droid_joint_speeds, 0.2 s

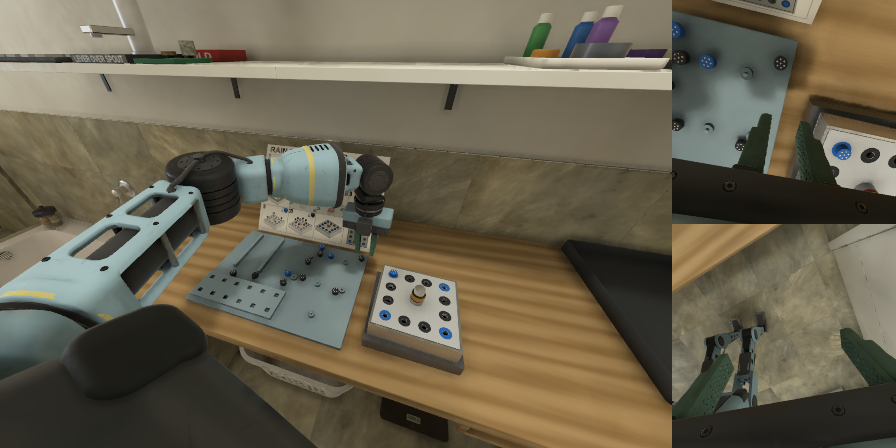R joints 30 115 17 123 -55 96 -143, 315 -386 317, 0 0 -100, 0 -100 0, 110. L joints 115 33 -98 75 95 -85 55, 592 226 107, 0 -1 -100, 23 -97 0, 26. Torso joints 449. Base. Head 32 36. Camera 163 47 519, 69 43 -59, 53 -85 0

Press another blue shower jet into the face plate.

[0.00, 0.00, 0.00, 0.00, 0.00, 0.00, 0.00, 0.00, -0.12, 0.29, 0.04, -0.21, -0.09, 0.01, -0.41, 0.76, 0.000, 0.000, 0.000, 0.00, 0.00, 0.00]
